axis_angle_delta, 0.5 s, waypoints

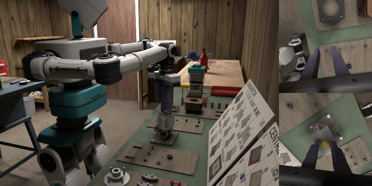R 474 27 131, 0 0 -100, -78 62 0, 31. L 373 265 96, 0 0 -100, 100 3 0, 30. Base. Camera 732 -864 480, -38 88 -28, 92 39 -3

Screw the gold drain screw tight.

right position: 0.0 -0.1 0.0; rotation: -0.06 0.00 1.00 0.6; gripper: 1.0
left position: 0.0 0.0 0.0
base: 0.0 0.0 0.0
